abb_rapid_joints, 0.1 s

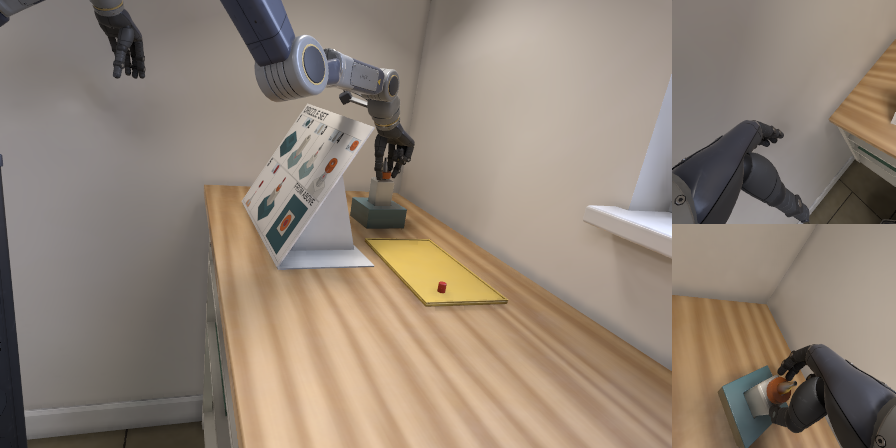R joints 23 45 -22 42 15 -47 2, 676 -341 968, 1 0 -100, 98 -18 1, 43, tips 13 17 124, 24 75 125, 6 75 125, -10 41 62, -21 39 56. L joints 62 42 -92 131 10 -109 69, 387 199 1131, 0 -1 -100, -91 -42 0, 96, tips 15 12 123, 21 -106 124, 4 -106 125, -13 -107 122, -28 -104 102. Torso joints 789. Base. Camera -421 -699 1184, 88 38 -30, 43 -90 12
T_ROB_R: MoveAbsJ [23.4,44.8,-22.3,42.1,14.5,-47.4,2.0], vmax, fine, tool0;
T_ROB_R: g_MoveTo 43.5;
T_ROB_R: Set_thumb [13.4,16.8,123.8];
T_ROB_R: Set_index [24.0,75.3,125.5];
T_ROB_R: Set_middle [5.8,75.2,125.0];
T_ROB_R: Set_ring [-10.0,40.8,61.8];
T_ROB_R: Set_little [-21.5,39.5,55.9];
T_ROB_L: MoveAbsJ [61.9,42.5,-92.4,131.3,10.5,-108.7,69.0], vmax, fine, tool0;
T_ROB_L: g_MoveTo 96.0;
T_ROB_L: Set_thumb [15.1,12.0,123.1];
T_ROB_L: Set_index [21.1,-105.7,124.2];
T_ROB_L: Set_middle [4.0,-106.2,125.3];
T_ROB_L: Set_ring [-12.5,-106.9,121.5];
T_ROB_L: Set_little [-28.1,-104.4,102.2];
Set_torso [788.6];
Set_base [0.0,0.0,0.0];

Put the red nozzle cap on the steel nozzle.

T_ROB_R: MoveAbsJ [23.5,44.8,-22.3,42.6,14.5,-47.9,2.0], vmax, fine, tool0;
T_ROB_R: g_MoveTo 48.4;
T_ROB_R: Set_thumb [14.8,14.3,124.3];
T_ROB_R: Set_index [24.0,79.3,125.5];
T_ROB_R: Set_middle [5.8,79.2,125.0];
T_ROB_R: Set_ring [-10.1,40.5,63.5];
T_ROB_R: Set_little [-20.9,39.2,57.6];
Set_base [0.0,0.1,0.0];
